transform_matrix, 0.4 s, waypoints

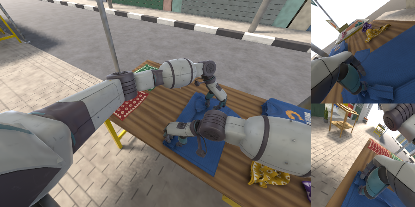R 473 95 834, -1 0 -100, 6 100 0, 26, tips 21 35 153, 30 81 155, 6 81 154. L 801 -15 836, 0 0 -100, 6 100 0, 20, tips 21 -38 153, 30 -78 154, 6 -78 154. Base. Head 30 48. Camera 194 39 1417, 58 34 -74, 50 -87 0
right matrix: -0.998 0.058 -0.008 0.473 0.058 0.998 -0.002 0.095 0.008 -0.002 -1.000 0.834; gripper: 0.026; thumb: 0.021 0.035 0.153; index: 0.030 0.081 0.155; middle: 0.006 0.081 0.154
left matrix: -0.998 0.058 0.001 0.801 0.058 0.998 0.000 -0.015 -0.001 0.000 -1.000 0.836; gripper: 0.020; thumb: 0.021 -0.038 0.153; index: 0.030 -0.078 0.154; middle: 0.006 -0.078 0.154
base: 0.000 0.000 0.000
head: 0.524 0.836

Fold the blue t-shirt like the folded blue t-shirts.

right matrix: -0.998 0.058 -0.009 0.473 0.058 0.998 -0.002 0.094 0.008 -0.003 -1.000 0.840; gripper: 0.040; thumb: 0.021 0.028 0.153; index: 0.030 0.088 0.154; middle: 0.006 0.088 0.154
left matrix: -0.998 0.058 0.001 0.802 0.058 0.998 0.000 -0.017 -0.001 0.000 -1.000 0.843; gripper: 0.039; thumb: 0.021 -0.028 0.153; index: 0.030 -0.088 0.154; middle: 0.006 -0.088 0.154
base: 0.000 0.000 0.001
